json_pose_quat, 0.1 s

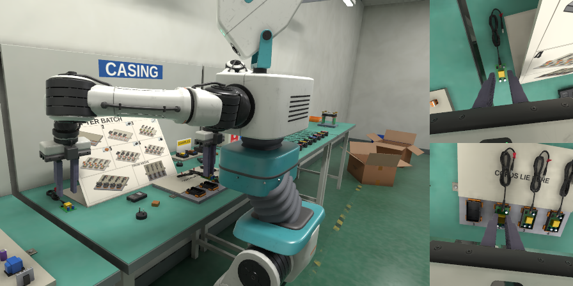R 267 -28 872, 0 0 -100, 0 -100 0, 17. L 510 391 861, 14 -1 -99, -8 -100 0, 30. Base. Camera -324 782 1227, 56 -80 -23, -81 -58 5
{"right": {"position": [0.267, -0.028, 0.872], "rotation": [0.001, -1.000, 0.001, -0.001], "gripper": 0.017}, "left": {"position": [0.510, 0.391, 0.861], "rotation": [0.001, 0.997, -0.038, 0.070], "gripper": 0.030}, "base": [0.000, 0.000, 0.000]}

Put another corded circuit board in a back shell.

{"right": {"position": [0.262, -0.028, 0.866], "rotation": [0.002, -1.000, 0.001, 0.000], "gripper": 0.012}}
